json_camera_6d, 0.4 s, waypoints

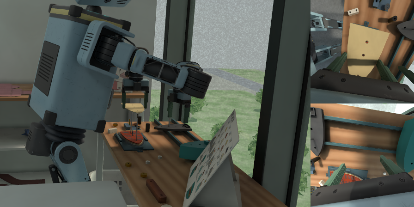R 101 64 1887, -6 97 22, 60 21 -78, 101. L -93 10 1901, -5 97 23, 97 -1 25, 88. Base. Camera 1394, 6 -97 -21
{"right": {"position": [0.101, 0.064, 1.887], "rotation": [0.801, -0.080, 0.593, 0.595, 0.212, -0.775], "gripper": 0.101}, "left": {"position": [-0.093, 0.010, 1.901], "rotation": [-0.247, -0.232, 0.941, 0.967, -0.006, 0.253], "gripper": 0.088}, "base": [0.000, 0.000, 0.000]}

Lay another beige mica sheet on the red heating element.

{"right": {"position": [0.101, 0.063, 1.887], "rotation": [0.801, -0.081, 0.593, 0.595, 0.212, -0.775], "gripper": 0.101}, "left": {"position": [-0.094, 0.019, 1.902], "rotation": [-0.268, -0.232, 0.935, 0.962, -0.006, 0.275], "gripper": 0.078}, "base": [0.000, 0.000, 0.000]}
